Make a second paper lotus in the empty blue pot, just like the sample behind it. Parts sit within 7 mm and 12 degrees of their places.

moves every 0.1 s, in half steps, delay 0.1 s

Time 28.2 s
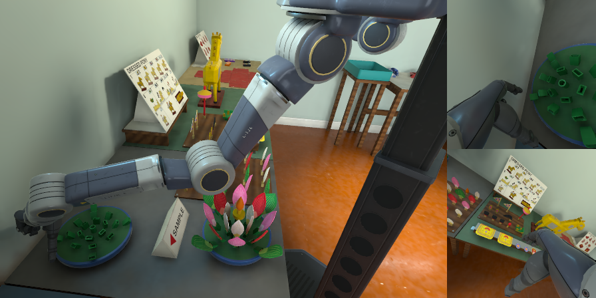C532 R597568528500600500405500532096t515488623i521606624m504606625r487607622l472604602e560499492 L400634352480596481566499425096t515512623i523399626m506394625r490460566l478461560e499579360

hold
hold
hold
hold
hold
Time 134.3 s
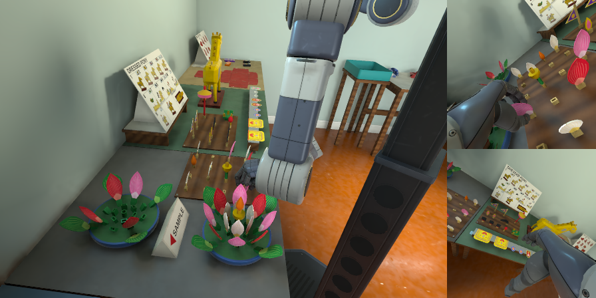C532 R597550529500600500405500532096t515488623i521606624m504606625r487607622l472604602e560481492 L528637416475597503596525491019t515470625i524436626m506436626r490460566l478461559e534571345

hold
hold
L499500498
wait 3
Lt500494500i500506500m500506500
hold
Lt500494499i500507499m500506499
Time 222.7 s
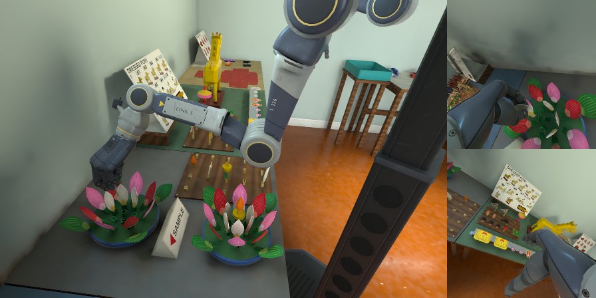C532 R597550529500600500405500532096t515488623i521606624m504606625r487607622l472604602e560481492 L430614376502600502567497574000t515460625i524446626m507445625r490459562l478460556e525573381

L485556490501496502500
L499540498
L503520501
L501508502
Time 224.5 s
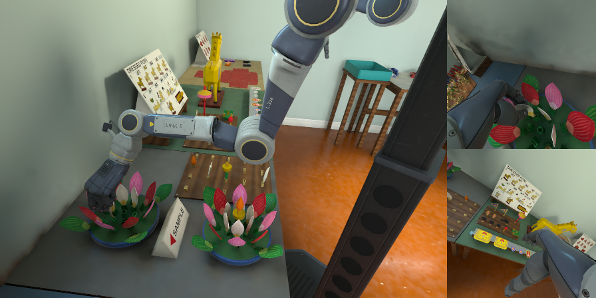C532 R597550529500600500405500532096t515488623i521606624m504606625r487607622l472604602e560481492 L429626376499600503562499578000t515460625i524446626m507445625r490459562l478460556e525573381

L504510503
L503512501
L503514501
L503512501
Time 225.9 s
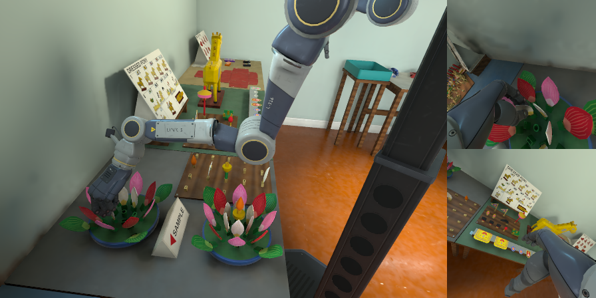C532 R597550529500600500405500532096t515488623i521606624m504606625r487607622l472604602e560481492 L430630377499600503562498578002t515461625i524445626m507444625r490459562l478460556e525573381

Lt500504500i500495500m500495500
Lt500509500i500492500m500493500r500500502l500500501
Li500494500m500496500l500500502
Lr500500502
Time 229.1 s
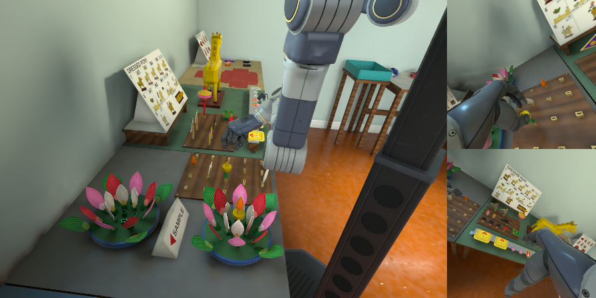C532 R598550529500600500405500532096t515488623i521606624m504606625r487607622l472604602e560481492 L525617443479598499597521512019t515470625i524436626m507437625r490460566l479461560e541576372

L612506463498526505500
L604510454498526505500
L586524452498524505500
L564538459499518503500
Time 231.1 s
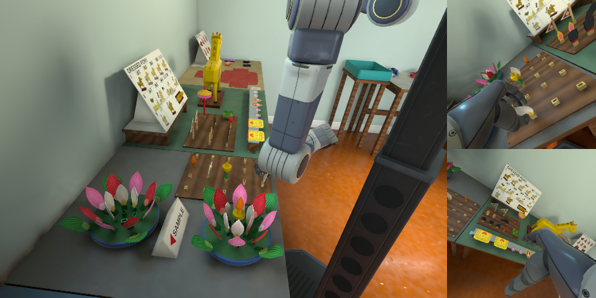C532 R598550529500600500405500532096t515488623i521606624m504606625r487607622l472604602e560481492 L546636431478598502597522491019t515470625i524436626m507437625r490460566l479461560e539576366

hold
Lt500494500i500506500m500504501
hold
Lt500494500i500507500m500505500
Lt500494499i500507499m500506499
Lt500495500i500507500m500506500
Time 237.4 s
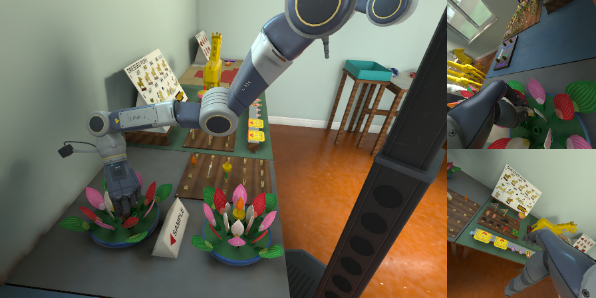C532 R597550528500600500405500532096t515488623i521606624m504606625r487607622l472604602e560481492 L439630374499600504450496587000t514463624i523450626m506446625r490460562l478461557e502561391

hold
hold
Lt501497499i500498500m500501500
L502502499t500499500i500499500m500501500
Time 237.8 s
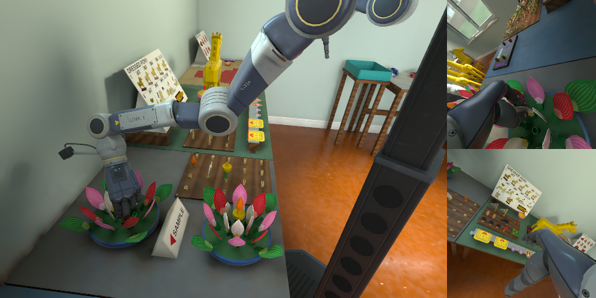C532 R597550528500600500405500532096t515488623i521606624m504606625r487607622l472604602e560481492 L439631374499600504450496587000t514463624i523450626m506446625r490460562l478461557e502561391

Lt500501500m500499500
L502500499t500502500i500496501m500498500
Lt500503500i500494502m500496500
Lt500504500i500496501m500495500
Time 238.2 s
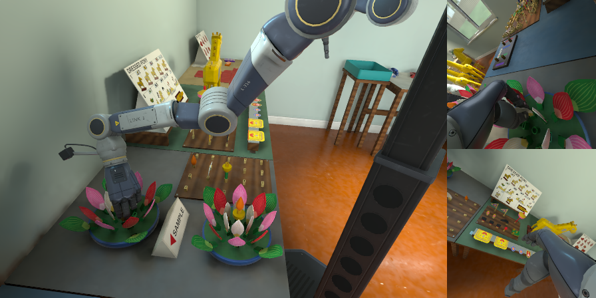C532 R597550528500600500405500532096t515488623i521606624m504606625r487607622l472604602e560481492 L439631374499600504450496587002t514465625i523450625m506445625r490460562l478461557e502561391

Lt501507500i500485500m500493500r500500502l500500501
Lt501504500i501488500l500500502
Li501489500m500496500r500500502
Li501498500r500500502
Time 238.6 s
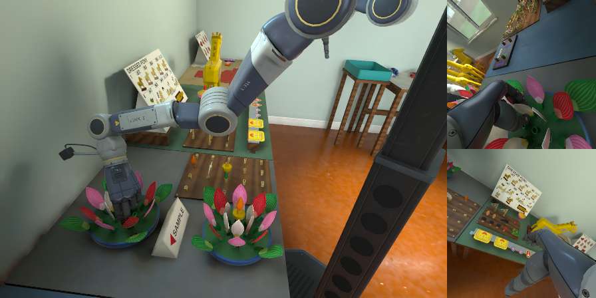C532 R597550528500600500405500532096t515488623i521606624m504606625r487607622l472604602e560481492 L439631374499600504450496587019t515471625i523436626m506437625r490460564l478461558e502561391

L502496499i500501499l501500501
L502490499i500501499
L504480498
L504462495
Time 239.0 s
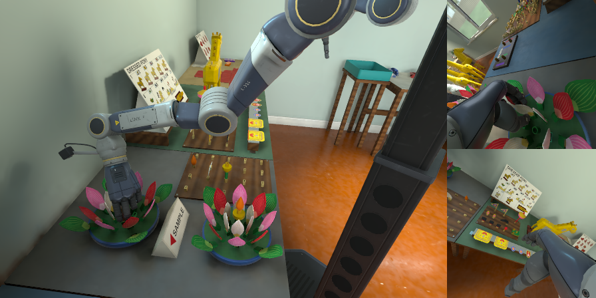C532 R597550528500600500405500532096t515488623i521606624m504606625r487607622l472604602e560481492 L439629374499600504450496587019t515471625i523436625m506436625r490460566l479461559e503561391

L506446494
L513440502498508501500
L520444512497522499500
L535462527495540498500
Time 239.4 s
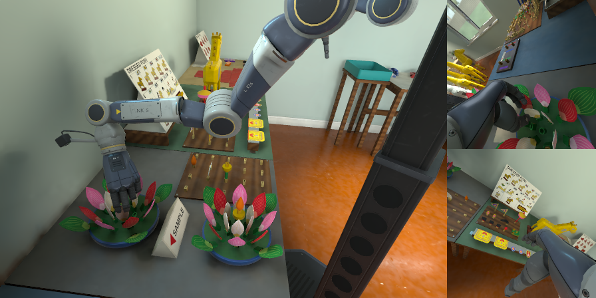C532 R597550528500600500405500532096t515488623i521606624m504606625r487607622l472604602e560481492 L441618374499600504455496589020t515471625i524436625m506436625r490460566l479461559e508564392

L548478540492556498500
L556490550490566498500
L556494554489570501500
L555496557489572501500
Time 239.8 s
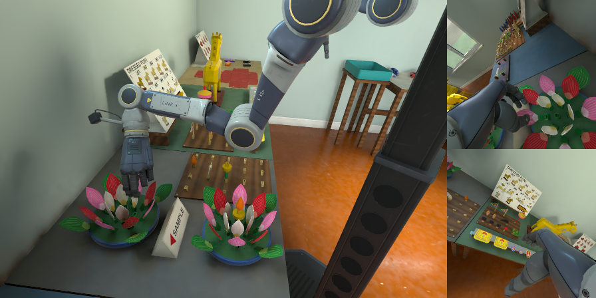C532 R597550529500600500405500532096t515488623i521606624m504606625r487607622l472604602e560481492 L453614385499600496504504600020t515471625i524436625m506436625r490460566l479461559e527573386

L554498560489570501500
L554502564490570503500
L556506568493570504500
L560510570494570506500
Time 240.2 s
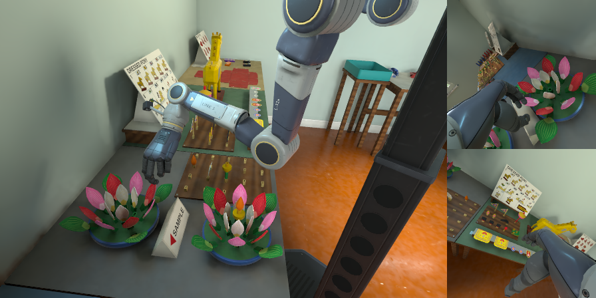C532 R597550529500600500405500532096t515488623i521606624m504606625r487607622l472604602e560481492 L463614397494599490549511586020t515471625i524436625m506436625r490460566l479461559e541576373

L564512574493570508500
L569514579495570507500
L572514580495570507500
L577514581498568508500
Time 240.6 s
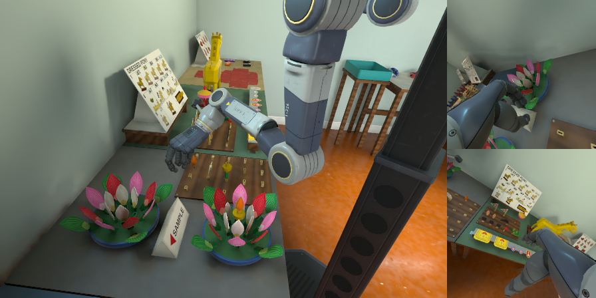C532 R598550529500600500405500532096t515488623i521606624m504606625r487607622l472604602e560481492 L477617414484598491586518548020t515471625i524436625m506436625r490460566l479461559e547575361

L581516579500566509500
L579520571499560507500
L569524561498550505500
L542536541501534502500
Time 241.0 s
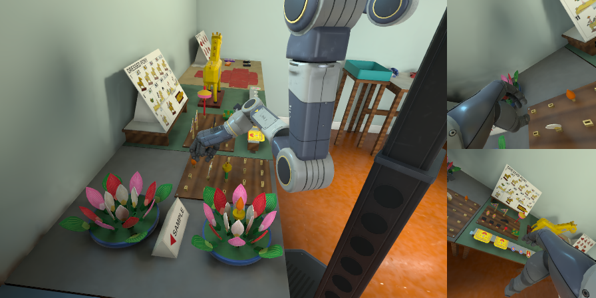C532 R598550529500600500405500532096t515488623i521606624m504606625r487607622l472604602e560481492 L494621432475597499597525503020t515471625i524436625m506436625r490460566l479461559e546574354

L516548521503518496500
L499548507502508495500
L491542500500502496500
L492528498500500496500
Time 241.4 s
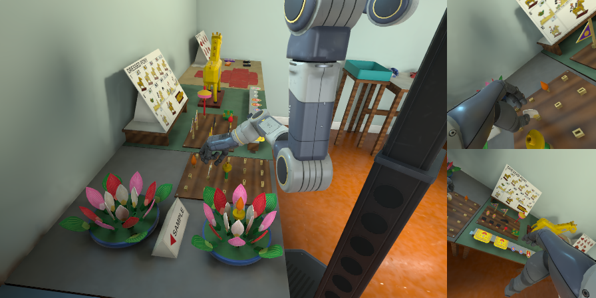C532 R597550529500600500405500532096t515488623i521606624m504606625r487607622l472604602e560481492 L497632436477597502597523490020t515471625i524436625m506436625r490460566l479461559e546574355

L495516498
hold
hold
hold
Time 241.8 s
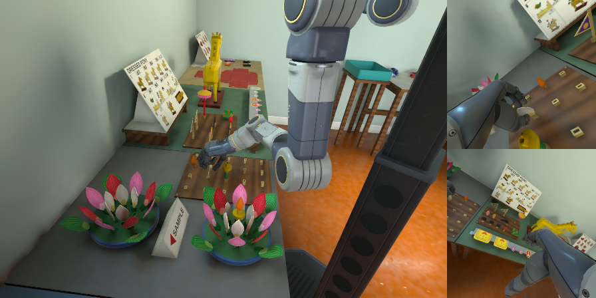C532 R598550529500600500405500532096t515488623i521606624m504606625r487607622l472604602e560481492 L496634437478598503597522490020t515471625i524436625m506436625r490460566l479461559e546574355

Lt500494500i500505500m500504501
hold
Lt500494500i500505500m500505500
Lt500495500i500505500m500506500
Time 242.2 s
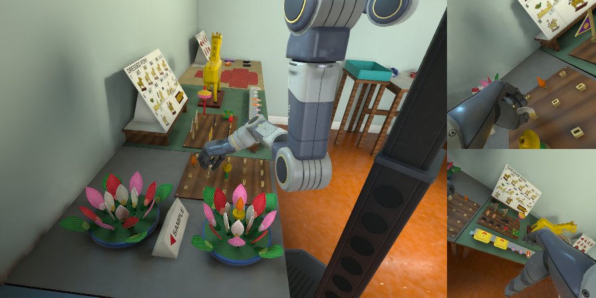C532 R597550529500600500405500532096t515488623i521606624m504606625r487607622l472604602e560481492 L496634436478598502597522490008t515464625i524441625m506441625r490460566l479461559e546574355

Lt500495500i500505500m500506500
Lt500495500i500505500m500505500
Lt500495500i500506500m500505500
Lt500497498i500501499m500502498
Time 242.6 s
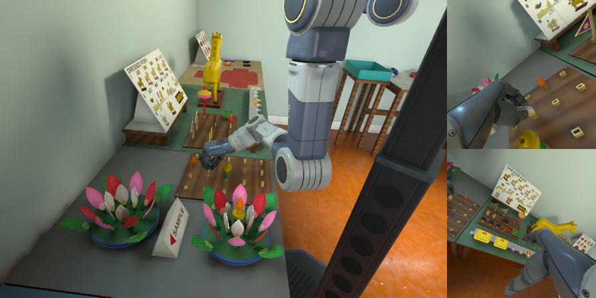C532 R598550529500600500405500532096t515488623i521606624m504606625r487607622l472604602e560481492 L496634436478598503597522490000t515461625i524446626m506446626r490460566l479461559e546574355

Lt500497498m500501498r500500498l500500499
L497500499r500500497l500500498
Lm500501500l500500498
hold
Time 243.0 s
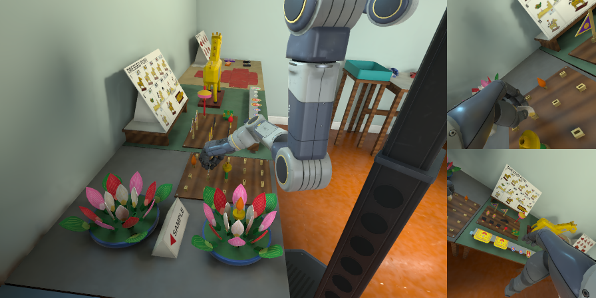C532 R597550529500600500405500532096t515488623i521606624m504606625r487607622l472604602e560481492 L496634437478598502597522490000t515461624i524445625m506446625r490460563l479461557e546575356

L499496498
L499490498
L501478497
L501462497
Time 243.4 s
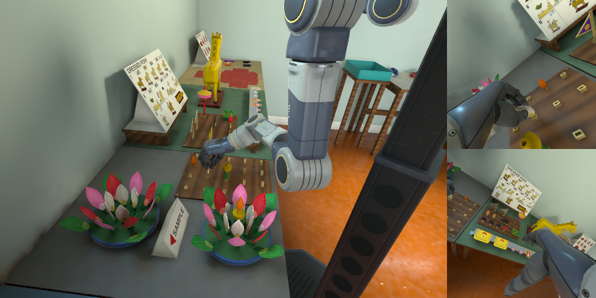C532 R597550529500600500405500532096t515488623i521606624m504606625r487607622l472604602e560481492 L496630436478598502597522490000t515461624i524445625m506446626r490460563l479461557e546574355

L486448496500494500500
L465440489501486497500
L440440480500476496500
L417444467501466493500
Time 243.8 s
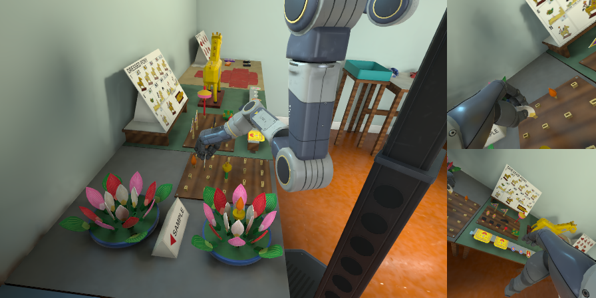C532 R598550529500600500405500532096t515488623i521606624m504606625r487607622l472604602e560481492 L488619434480598500598520500000t515461624i524445625m506446626r490460563l479461557e546575358

L409450456501458493500
L409454444502450495500
L414454432502444495500
L421456424503440494500
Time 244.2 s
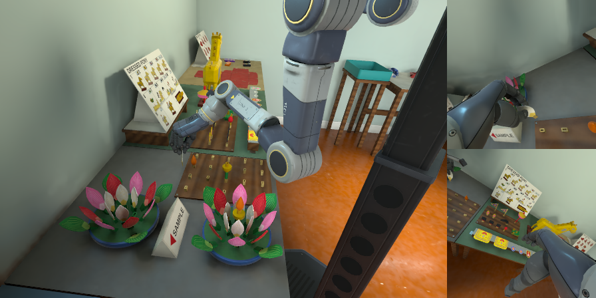C532 R597550529500600500405500532096t515488623i521606624m504606625r487607622l472604602e560481492 L466608420487599495590513542000t515461624i524445625m506446626r490460563l479461557e543576369

L432458418504436495500
L442460416503432496500
L453468416503432496500
L465480421504430495500
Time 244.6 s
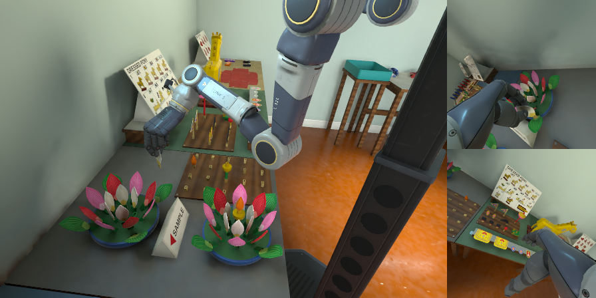C532 R597550529500600500405500532096t515488623i521606624m504606625r487607622l472604602e560481492 L454600402494600494558508581000t515461624i524445625m506446626r490460563l479461557e535575381

L475494427504430498500e460484548
L482506432504430498500
L490514439504430498500
L495516448504430500500
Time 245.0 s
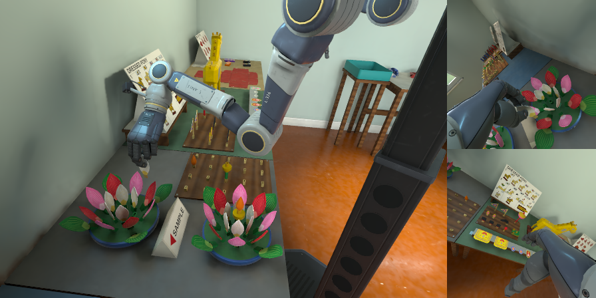C532 R597550529500600500405500532096t515488623i521606624m504606625r487607622l472604602e560481492 L451602388499600495507505600000t515461624i524445625m506446626r490460563l479461557e526571390

L499516455504432500500
L501516463504432500500
L502514470503430501500e454472533
L501514477504430503500t501498500i499502500m500502499r500499499l500500499e455464542
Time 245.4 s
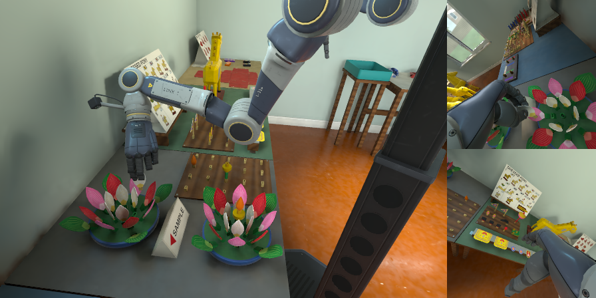C532 R597550528500600500405500532096t515488623i521606624m504606625r487607622l472604602e560481492 L451606381500600498455502589000t515461624i524445625m506446626r490460563l479461557e517566396

L501514486504430503500e451456544
L499514494504430503500e447454537
L494512497504430503500e442452524
L490512498502430504500e438446519
